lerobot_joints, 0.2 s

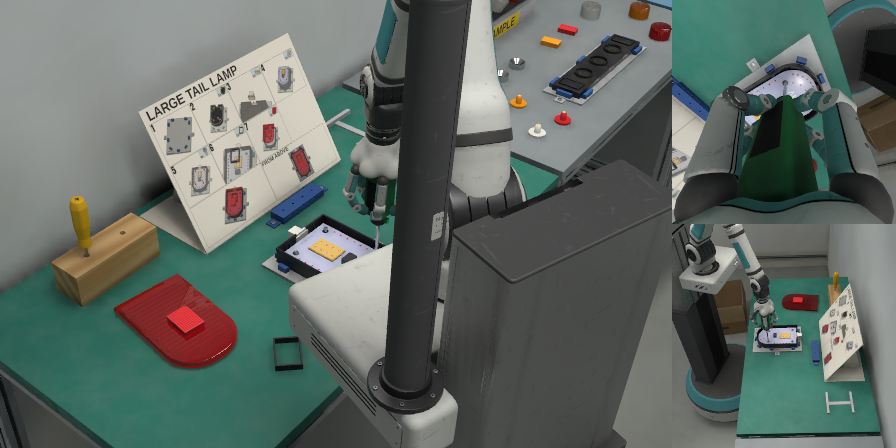R joints 20 23 131 0 24 -133, 433 -133 161, 3 -1 -100, -39 92 -2, 38, tips 0 -28 146, 27 -6 145, 9 24 144, -15 22 145, -24 -9 146. Torso joints 780. Base. Camera -606 655 1140, 65 -44 -62, -55 -84 2
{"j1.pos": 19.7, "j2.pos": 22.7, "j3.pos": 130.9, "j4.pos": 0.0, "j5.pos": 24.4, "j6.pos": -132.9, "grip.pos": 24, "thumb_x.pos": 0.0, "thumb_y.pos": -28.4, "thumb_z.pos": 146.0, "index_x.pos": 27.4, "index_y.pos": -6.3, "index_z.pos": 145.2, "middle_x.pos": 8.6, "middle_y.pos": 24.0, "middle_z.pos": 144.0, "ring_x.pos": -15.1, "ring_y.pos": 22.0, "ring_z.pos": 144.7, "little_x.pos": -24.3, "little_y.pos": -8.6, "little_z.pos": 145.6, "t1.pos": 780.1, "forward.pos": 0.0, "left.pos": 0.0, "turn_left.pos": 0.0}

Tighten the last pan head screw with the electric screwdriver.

{"j1.pos": 19.9, "j2.pos": 22.5, "j3.pos": 131.0, "j4.pos": 1.4, "j5.pos": 24.5, "j6.pos": -137.9, "grip.pos": 14, "thumb_x.pos": 0.0, "thumb_y.pos": -5.1, "thumb_z.pos": 134.0, "index_x.pos": -0.3, "index_y.pos": 5.5, "index_z.pos": 127.4, "middle_x.pos": -3.8, "middle_y.pos": 1.6, "middle_z.pos": 129.2, "ring_x.pos": -3.6, "ring_y.pos": -3.8, "ring_z.pos": 129.2, "little_x.pos": 6.0, "little_y.pos": -3.5, "little_z.pos": 127.5, "t1.pos": 780.3, "forward.pos": 0.0, "left.pos": 0.0, "turn_left.pos": 0.0}
